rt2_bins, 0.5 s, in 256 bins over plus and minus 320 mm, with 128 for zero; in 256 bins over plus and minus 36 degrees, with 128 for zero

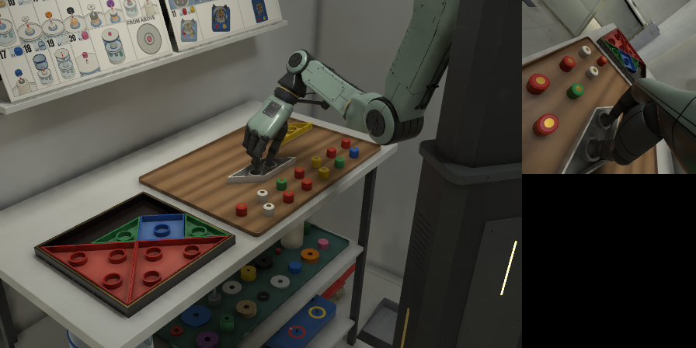R 478 248 43, 17 13 -98, -61 79 0, 20, tips 19 29 149, 20 84 150, 8 52 89, -13 48 80. Base. Camera -795 565 718, 85 -21 -48, -23 -97 1

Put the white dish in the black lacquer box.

0 128 128 121 128 128 128 202 128 128 128 128 129 128 128 128 128 128 128 128 128 128 128
